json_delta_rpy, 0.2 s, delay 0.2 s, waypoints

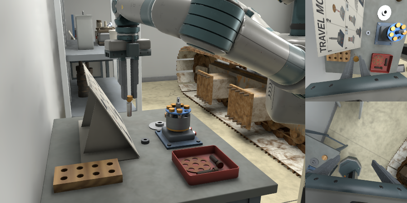R 441 -458 333, 0 0 -100, -64 -77 0, 128. L 575 326 232, 1 1 -100, -74 -67 -1, 21. Base. Camera 291 1117 470, 24 -92 -30, -97 -25 -1

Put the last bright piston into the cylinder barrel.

{"right": {"position": {"x": 0.1, "y": 0.1, "z": -0.1}, "rotation": {"roll": 0.0, "pitch": 0.4, "yaw": 0.7}}, "left": {"position": {"x": -66.7, "y": -100.2, "z": 20.0}, "rotation": {"roll": -0.6, "pitch": 0.5, "yaw": -27.1}, "grip": 0.09}, "base": {"forward": 0.4, "left": 0.6, "turn_left": 0.0}}
